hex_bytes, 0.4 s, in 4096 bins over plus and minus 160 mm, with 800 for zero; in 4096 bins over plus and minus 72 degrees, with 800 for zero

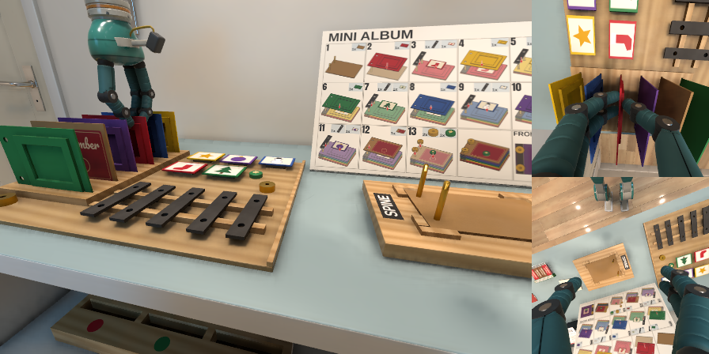R 139 -136 213, 0 100 0, -87 0 50, 111, tips 0 -64 147, 12 64 147, -12 64 147. L -240 55 446, 1 100 2, -24 2 -97, 2, tips 0 11 147, 12 -8 148, -12 -8 148. Base. Head 30 21. Camera 1020, 0 36 93, 100 0 0

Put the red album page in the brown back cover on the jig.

80080080080080080019F8007D77F08008287F58008287F57FF8007D9800800800FF280073A78880089679E80089679E800800800800800
